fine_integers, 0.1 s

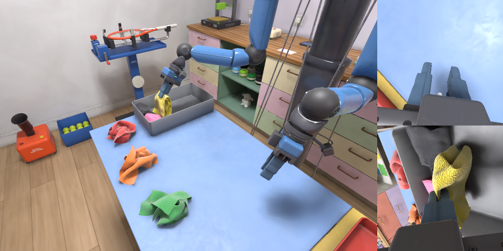R 488 -387 124, 62 0 -79, -79 0 -62, 4. L 466 203 141, 41 -11 -91, -80 -52 -30, 26. Base. Camera 850 402 607, -42 -66 -62, -83 56 -3
48807,-38673,12423,-18427,18358,-6315,357,46637,20328,14123,-25707,14795,-6384,2554,0,0,0

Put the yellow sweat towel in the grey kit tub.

48650,-38601,11640,-18358,18376,-6358,527,46638,20321,14143,-25708,14795,-6384,2554,-3,-4,1
